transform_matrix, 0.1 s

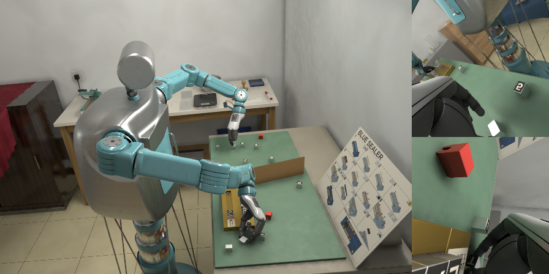R 429 -192 26, -43 -56 -71, 79 -61 0, 9, tips 15 29 124, 16 64 126, 6 43 74. L 349 422 57, 0 0 -100, 22 98 0, 23, tips 15 -21 124, 16 -73 125, 6 -44 74. Base. Camera 498 -1062 912, -17 86 -48, 99 14 -10
right matrix: 0.433 0.792 -0.429 0.429 0.562 -0.610 -0.559 -0.192 -0.705 0.001 -0.709 0.026; gripper: 0.009; thumb: 0.015 0.029 0.124; index: 0.016 0.064 0.126; middle: 0.006 0.043 0.074
left matrix: -0.975 0.222 -0.002 0.349 0.222 0.975 0.002 0.422 0.002 0.002 -1.000 0.057; gripper: 0.023; thumb: 0.015 -0.021 0.124; index: 0.016 -0.073 0.125; middle: 0.006 -0.044 0.074
base: 0.000 0.000 0.000

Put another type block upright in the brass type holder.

right matrix: 0.433 0.792 -0.430 0.429 0.562 -0.610 -0.559 -0.192 -0.705 0.001 -0.709 0.026; gripper: 0.000; thumb: 0.017 0.045 0.119; index: 0.018 0.047 0.119; middle: 0.006 0.043 0.071
left index: 0.015 -0.072 0.125; middle: 0.006 -0.044 0.073
